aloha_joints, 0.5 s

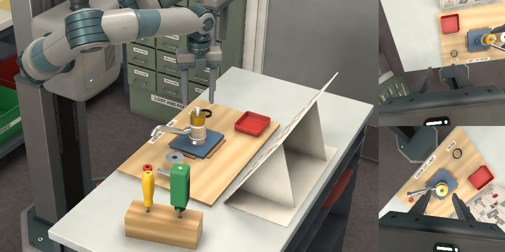R joints 129 23 -113 101 -56 79 119, 553 -82 172, 0 0 -100, 79 62 1, 68. L joints 119 36 -83 109 -59 105 -102, 486 160 253, 0 0 -100, 1 -100 0, 63. Torso joints 596. Camera 1344 -1508 1150, -42 72 -55, 86 51 1
[2.083, 0.633, -1.446, 1.894, -1.031, 1.827, -1.774, 0.49, 2.257, 0.404, -1.979, 1.766, -0.975, 1.373, 2.078, 0.53, 0.596]

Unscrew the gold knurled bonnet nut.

[2.084, 0.633, -1.445, 1.892, -1.031, 1.828, -1.774, 0.49, 2.234, 0.389, -2.069, 1.825, -1.012, 1.253, 2.285, 0.53, 0.595]
